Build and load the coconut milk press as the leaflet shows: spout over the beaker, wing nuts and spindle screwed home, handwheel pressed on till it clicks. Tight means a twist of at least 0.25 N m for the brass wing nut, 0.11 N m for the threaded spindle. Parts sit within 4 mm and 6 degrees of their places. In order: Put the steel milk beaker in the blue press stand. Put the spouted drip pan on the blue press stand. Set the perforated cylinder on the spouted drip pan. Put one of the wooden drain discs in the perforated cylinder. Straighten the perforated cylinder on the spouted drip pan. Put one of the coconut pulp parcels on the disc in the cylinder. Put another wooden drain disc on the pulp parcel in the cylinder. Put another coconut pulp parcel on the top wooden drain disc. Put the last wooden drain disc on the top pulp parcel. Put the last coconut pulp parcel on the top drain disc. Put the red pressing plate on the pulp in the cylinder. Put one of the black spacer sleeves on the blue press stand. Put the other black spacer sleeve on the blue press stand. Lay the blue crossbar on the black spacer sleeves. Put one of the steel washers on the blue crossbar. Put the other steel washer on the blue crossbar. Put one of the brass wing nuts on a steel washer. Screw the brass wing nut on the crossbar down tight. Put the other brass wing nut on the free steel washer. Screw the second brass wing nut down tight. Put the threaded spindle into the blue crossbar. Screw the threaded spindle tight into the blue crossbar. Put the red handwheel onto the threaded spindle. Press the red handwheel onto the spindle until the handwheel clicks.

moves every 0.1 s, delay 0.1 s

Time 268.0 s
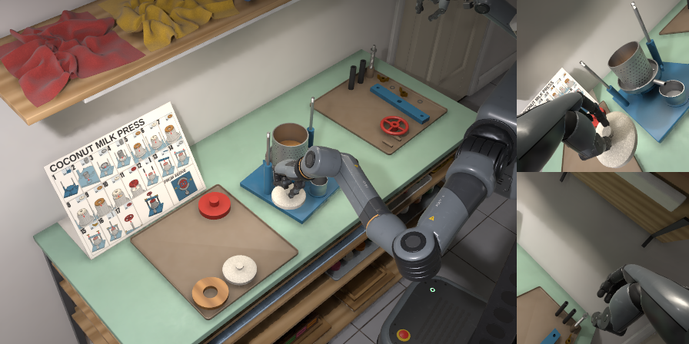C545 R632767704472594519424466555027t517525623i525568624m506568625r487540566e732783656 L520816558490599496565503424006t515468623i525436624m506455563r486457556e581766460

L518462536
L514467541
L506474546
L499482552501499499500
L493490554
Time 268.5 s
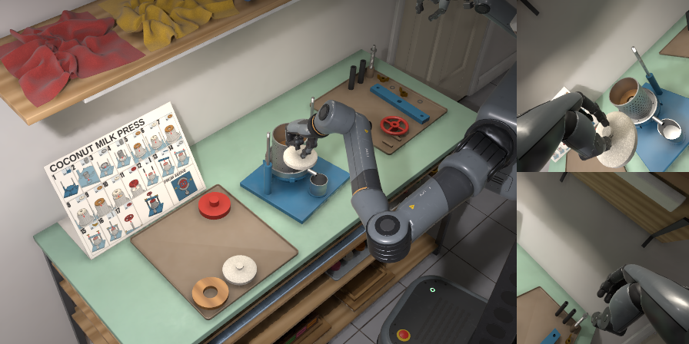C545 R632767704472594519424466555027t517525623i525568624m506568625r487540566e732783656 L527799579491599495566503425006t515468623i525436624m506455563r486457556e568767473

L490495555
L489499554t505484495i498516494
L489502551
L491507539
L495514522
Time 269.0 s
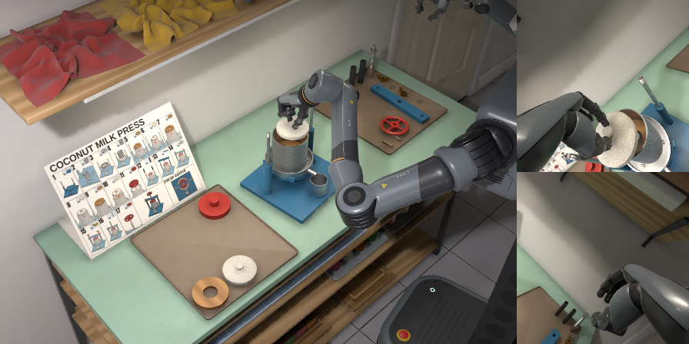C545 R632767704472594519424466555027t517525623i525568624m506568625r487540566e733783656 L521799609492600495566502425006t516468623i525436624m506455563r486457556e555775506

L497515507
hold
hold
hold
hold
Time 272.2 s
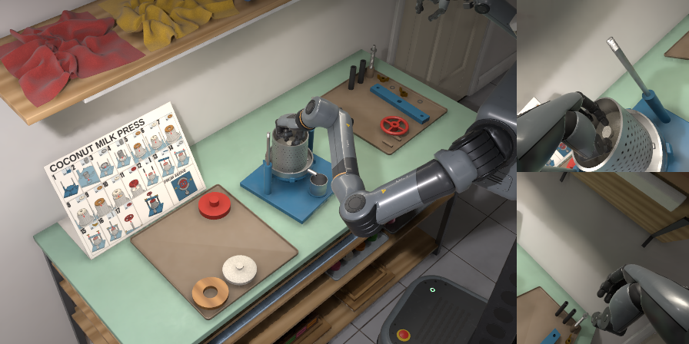C545 R632767704472594519424466555027t517525623i525568624m506568625r487540566e732783656 L521823611491600498567505426011t515471623i525432625m506455563r486457556e560784505

Li500502500
hold
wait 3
L500494500
L500486500
L500475500t500501500m500500501r500500501
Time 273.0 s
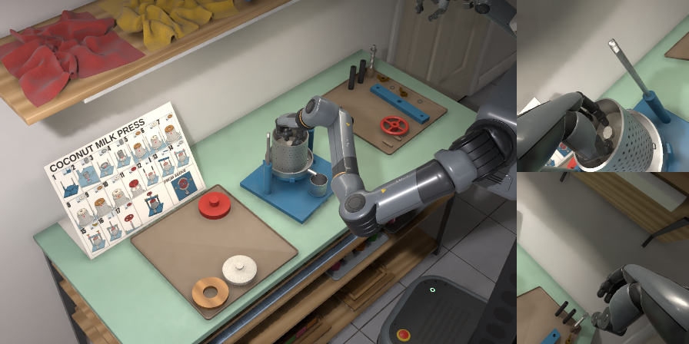C545 R632767704472594519424466555027t517525623i525568624m506568625r487540566e732783656 L521821611491600498567505426012t516473623i525434625m506455563r486457556e559783505

L501469497t500503500i500498500m500501505r500501505
L503471484499497500500t501509500i501492500m500501508
L506480469499493499500t501509500i501491500m500501508r500501505
L508490455500491499500m500500506r500501505
L508497447500489500500m500500504r500501505
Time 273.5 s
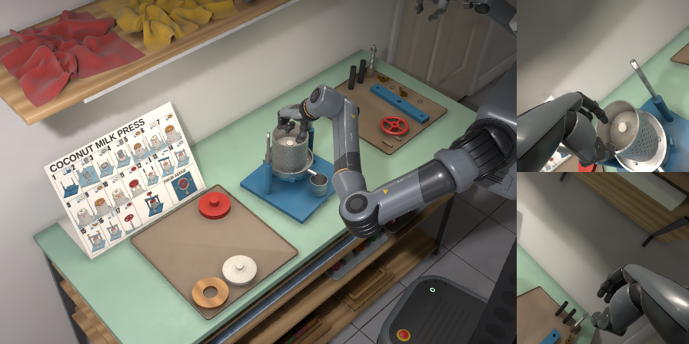C545 R632767704472594519424466555027t517525623i525568624m506568625r487540566e732783656 L523808599491600497573504431024t517481623i526426625m506456572r487459563e560779496

L505500444499488500500m500500503r500501504
L499501443499488499500e519480453
L492501445499489499500
L486500446499489499500
L481500446499488499500
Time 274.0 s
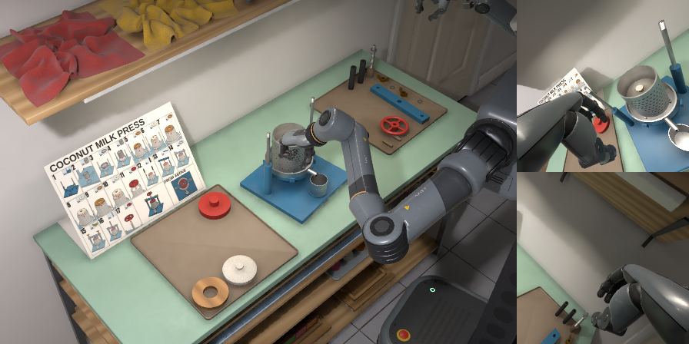C545 R632767704472594519424466555027t517525623i525568624m506568625r487540566e732783656 L521808569493600495585504448025t517483623i526425625m506456575r487460566e570769472

L479500447499488499500
L479500448500489500500
L479501448500489500500
L477502448499488500500
L477504450499488499500
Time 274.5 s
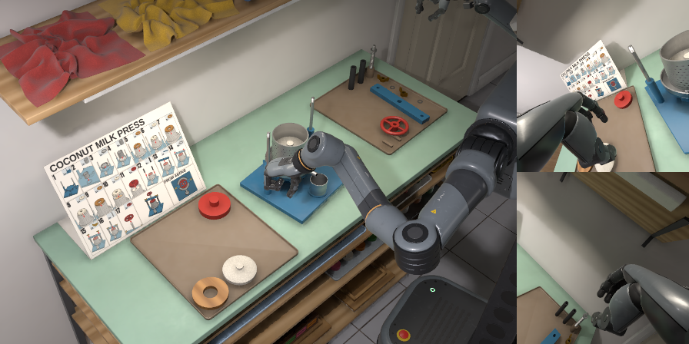C545 R632767704472594519424466555027t517525623i525568624m506568625r487540566e732783656 L510809541495600493594503467025t517483623i526425625m506456575r487460566e582759458

L475510451499488499500
L473517454499488500500
L472526459499488500500
L471531465499488500500
L471535469500489500500
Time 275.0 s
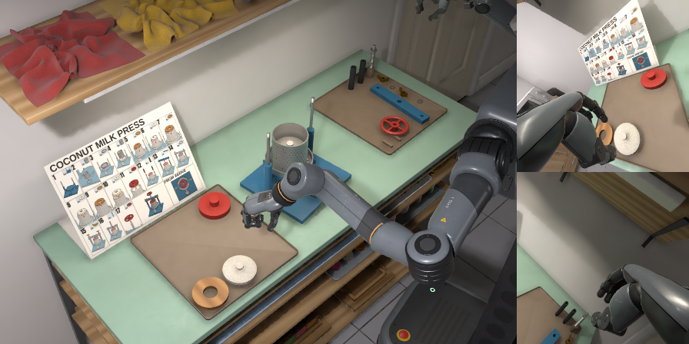C545 R632767704472594519424466555027t517525623i525568624m506568625r487540566e732783656 L495819518498600492599501489025t517483623i526425625m506456575r487460566e586764456

L471538471500489500500
L471540472500489500500
L471539473500489501500
L471539473499489501500
L473537476499490501500e487521520
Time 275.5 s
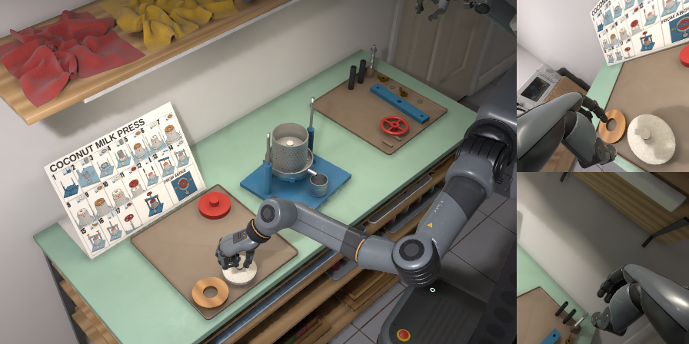C545 R632767704472594519424466555027t517525623i525568624m506568625r487540566e732783656 L480840502500600491600501510026t517483623i526425625m506456575r487460566e581776464

L481533484500493500500
L489526492500496501500
L496515497500498501500
hold
hold
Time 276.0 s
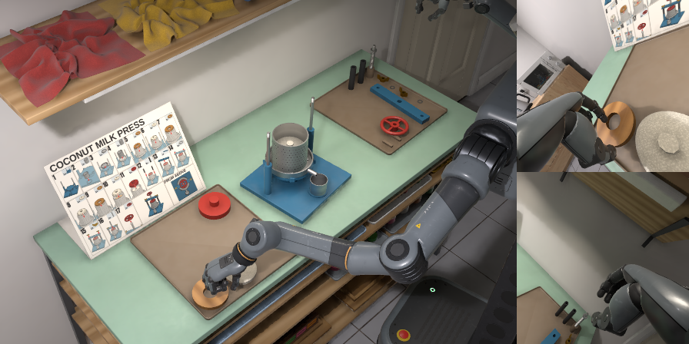C545 R632767704472594519424466555027t517525623i525568624m506568625r487540566e732783656 L474851497501600491598501517026t517483623i526425625m506456575r487460566e578782470

hold
hold
hold
hold
L500508501
L501516502
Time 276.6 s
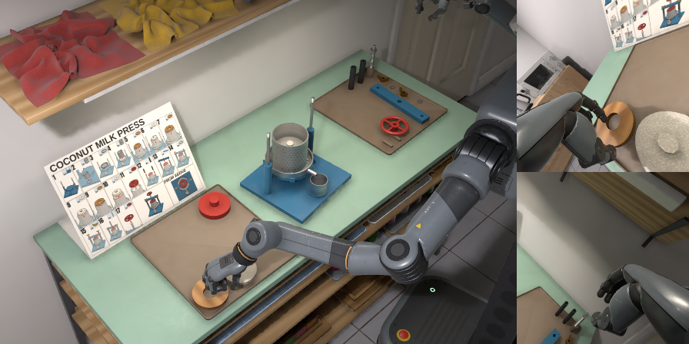C545 R632767704472594519424466555027t517525623i525568624m506568625r487540566e732783656 L474852497500600491598501517026t517483623i526425625m506456575r487460566e578783470

L500519502500501500500
L500515501
L500509500
hold
hold
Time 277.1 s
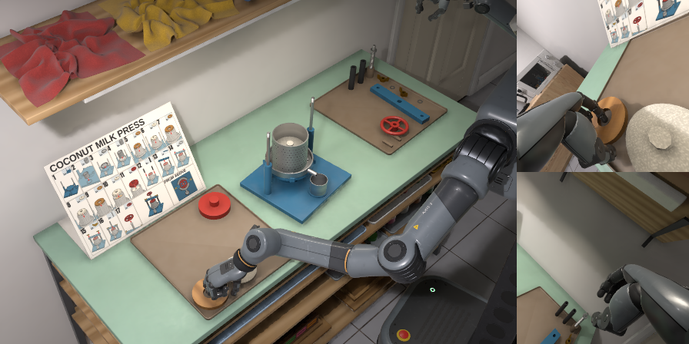C545 R632767704472594519424466555027t517525623i525568624m506568625r487540566e732783656 L474858498500600491599501516025t517483623i526425625m506456575r487460566e578786473

Lt500497500i500502500
Lt500495500i500504500
hold
Lt500496500i500504500
Lt500496500i500504500
Li500504500
Lt500496500i499505500
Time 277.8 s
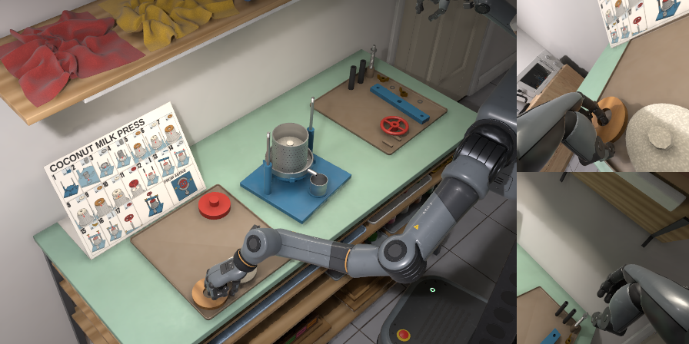C545 R632767704472594519424466555027t517525623i525568624m506568625r487540566e732783656 L474858498500600491599501516018t517477623i526430625m506456575r487460566e578786473

Lt500496500i499505500
Lt500496500i499505500
Lt501500500i500502500
Lt501496499i500505498m500500499r500500499
Lt501492498i499509497m500500497r500500497
Lt501490498i499510497
Lm500500497r500500497
Lt501490498m500500497r500500497
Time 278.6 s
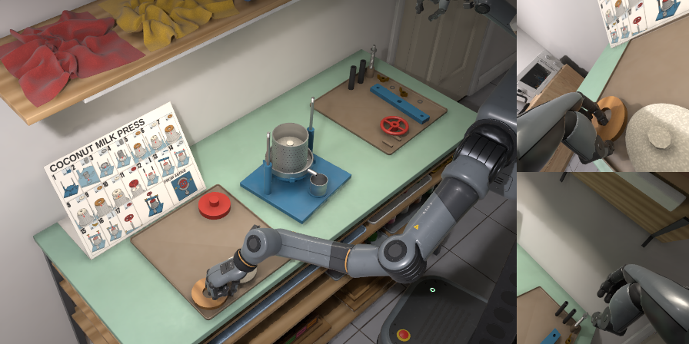C545 R632767704472594519424466555027t517525623i525568624m506568625r487540566e732783656 L474858498500600491599501516013t517474623i525434624m506456572r487460564e578786473

Lm500500497r500500497
Lm500500497r500500497
hold
L500497500m500500497r500499497
L500492500
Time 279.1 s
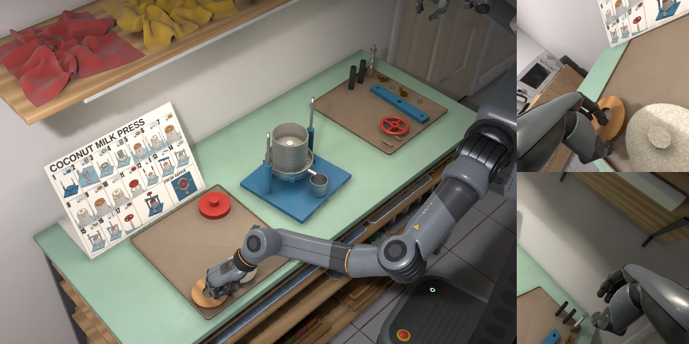C545 R632767704472594519424466555027t517525623i525568624m506568625r487540566e732783656 L474858498500600491599501516012t516474623i525434624m506456568r487460560e578786472

L500485500
L502479501500501500500i499510498m500500497r500499499
L507471507499506498500
L513464513498511497500
L519460518498515496500m500499499r500499499e502467481
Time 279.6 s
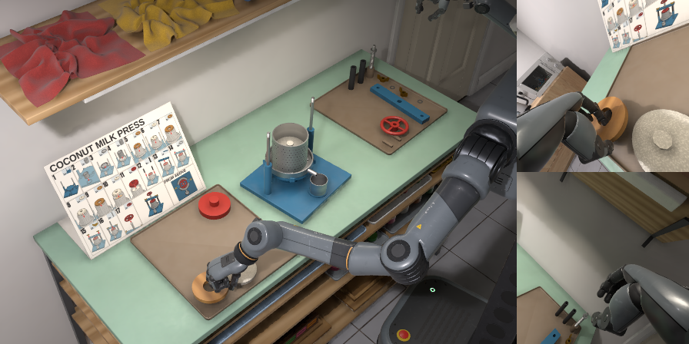C545 R632767704472594519424466555027t517525623i525568624m506568625r487540566e732783656 L476847500501599490599500511012t516474623i525434625m506456564r487458557e579778467

L522457522498517495500
L523454524497518495500
L524455524497519494500
L524455523497519494500
L523455523498519494500
